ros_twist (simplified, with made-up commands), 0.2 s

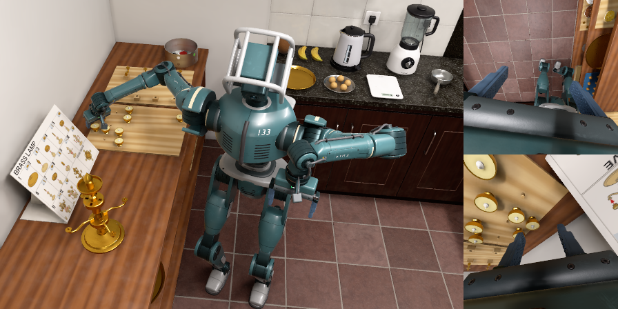R -27 -770 126, -22 -44 -87, 89 -45 0, 58. L 381 229 443, 0 0 -100, 0 -100 0, 110. Base. Camera 1220 319 1407, -69 -23 -68, -36 93 4

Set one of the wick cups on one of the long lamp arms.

right_twist: {linear: {x: -0.199, y: -0.159, z: -0.084}, angular: {x: -0.13, y: 0.10, z: 0.08}}
right_gripper: {position: 0.058}
left_twist: {linear: {x: 0.000, y: 0.000, z: 0.000}, angular: {x: 0.00, y: 0.00, z: 0.00}}
left_gripper: {position: 0.110}
cmd_vel: {linear: {x: 0.000, y: 0.000}, angular: {z: 0.00}}
